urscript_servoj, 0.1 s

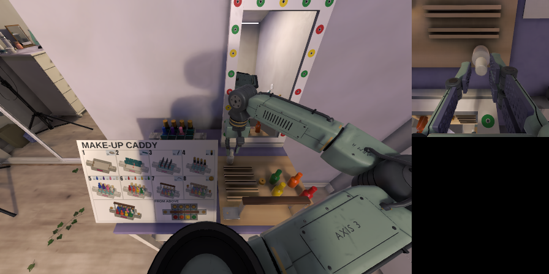R joints 76 104 -82 117 106 -91 42, 633 -113 98, 0 0 -100, 0 100 0, 26. Torso joints 601. Base. Camera 238 0 555, 72 0 -70, 1 -100 0
servoj([1.3265, 1.8120, -1.4317, 2.0442, 1.8507, -1.5844, 0.7358])
rq_move(199)
set_torso([0.601])
set_base([0.000, 0.000, 0.0000])

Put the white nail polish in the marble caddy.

servoj([1.3302, 1.7989, -1.4480, 2.0585, 1.8258, -1.5671, 0.7420])
